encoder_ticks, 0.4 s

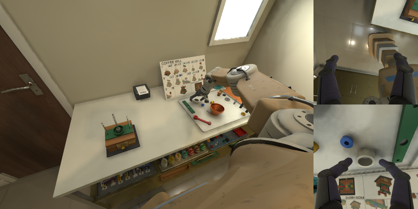R joints 81 58 -120 38 -36 17 27, 455 -699 34, 35 -20 -91, 50 87 0, 62, tips 0 -40 146, 0 39 146. L joints 170 22 -143 100 -76 65 -129, 317 297 438, 0 0 -100, 0 -100 0, 126, tips 0 75 146, 0 -74 147. Torso joints 517. Base. Head -36 42. Camera 87 -51 594, 60 -43 -67, -58 -81 0
2972,2710,682,2479,1637,2236,2352,62,0,-40,146,0,39,146,3981,2296,419,3189,1183,2790,578,126,0,75,146,0,-74,147,517,0,0,2048,1642,2523

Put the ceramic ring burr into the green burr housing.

2972,2710,682,2478,1637,2237,2352,47,0,-31,145,0,29,146,3980,2295,418,3189,1183,2790,578,126,0,75,146,0,-74,147,517,0,0,2048,1642,2523
